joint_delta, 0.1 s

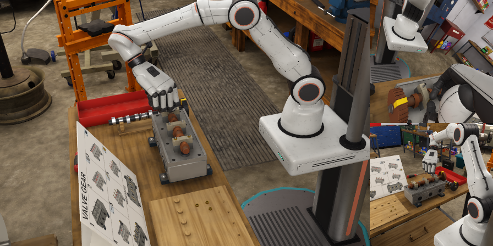R joints 17 33 74 -28 131 164, 564 -92 151, 1 0 -100, -65 76 0, 0, tips 24 53 155, 26 80 157, 9 61 105, -14 57 94, -31 56 84. Torso joints 472. Base. Camera 758 1172 958, -17 -81 -56, -97 24 -5

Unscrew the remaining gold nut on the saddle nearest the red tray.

R490508488461528447500t500498500i500495500m500500500r500500500l500500500
